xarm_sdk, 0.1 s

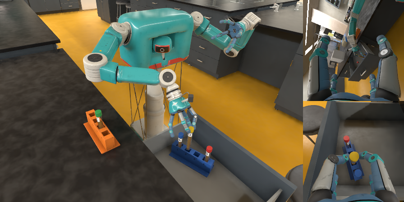R 621 -273 913, 70 0 -71, -49 -72 -49, 74, tips 0 -18 124, 22 0 124, 0 70 123, -70 0 123. L 414 121 1150, 5 -98 -21, -95 2 -32, 126, tips 0 73 123, 73 0 123, 0 -73 123, -73 0 123. Camera 1008 -712 1440, -68 46 -57, 56 83 0
right.set_servo_cartesian([621.3, -273.0, 913.3, -145.7, -30.2, -53.3])
right.set_gripper_position(502)
right.move_thumb(0.0, -18.2, 123.9)
right.move_index(21.9, 0.0, 124.5)
right.move_middle(0.0, 69.6, 123.0)
right.move_ring(-69.7, 0.0, 122.9)
left.set_servo_cartesian([413.6, 121.0, 1150.2, -123.2, -67.6, -146.1])
left.set_gripper_position(850)
left.move_thumb(0.0, 72.7, 123.1)
left.move_index(72.8, 0.0, 123.1)
left.move_middle(0.0, -72.8, 123.1)
left.move_ring(-72.8, 0.0, 123.1)

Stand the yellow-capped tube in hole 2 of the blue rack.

right.set_servo_cartesian([620.8, -273.3, 906.7, -145.7, -30.3, -53.3])
right.set_gripper_position(402)
right.move_thumb(0.0, -11.4, 121.3)
right.move_index(9.4, 0.0, 119.4)
right.move_middle(0.0, 69.0, 122.8)
right.move_ring(-69.8, 0.0, 122.9)
